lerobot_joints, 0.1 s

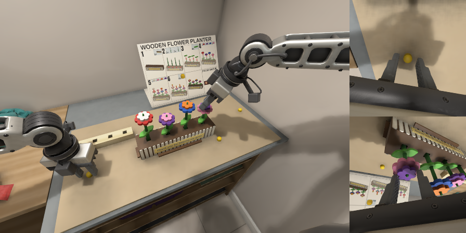R joints 113 61 -116 113 -83 55 3, 466 -205 986, 30 32 -90, -72 69 0, 35. L joints 94 53 -116 118 81 -69 61, 371 212 852, 0 0 -100, -9 -100 0, 34. Torso joints 409. Base. Head -13 44. Camera 120 -18 1286, 70 -16 -69, -22 -98 0
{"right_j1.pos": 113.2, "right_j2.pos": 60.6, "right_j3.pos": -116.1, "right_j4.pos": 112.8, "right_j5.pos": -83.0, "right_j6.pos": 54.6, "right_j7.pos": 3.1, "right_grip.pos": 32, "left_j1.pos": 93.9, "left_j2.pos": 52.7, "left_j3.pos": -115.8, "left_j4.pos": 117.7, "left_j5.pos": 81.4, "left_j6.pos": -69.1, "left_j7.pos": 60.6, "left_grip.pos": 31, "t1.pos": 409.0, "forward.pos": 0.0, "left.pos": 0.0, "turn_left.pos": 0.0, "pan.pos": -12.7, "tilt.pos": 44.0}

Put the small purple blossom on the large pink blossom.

{"right_j1.pos": 113.8, "right_j2.pos": 60.3, "right_j3.pos": -117.7, "right_j4.pos": 112.9, "right_j5.pos": -83.4, "right_j6.pos": 53.3, "right_j7.pos": 3.2, "right_grip.pos": 23, "left_j1.pos": 93.0, "left_j2.pos": 52.4, "left_j3.pos": -116.2, "left_j4.pos": 117.3, "left_j5.pos": 80.1, "left_j6.pos": -68.0, "left_j7.pos": 61.0, "left_grip.pos": 31, "t1.pos": 409.6, "forward.pos": 0.0, "left.pos": 0.0, "turn_left.pos": 0.0, "pan.pos": -12.7, "tilt.pos": 43.9}
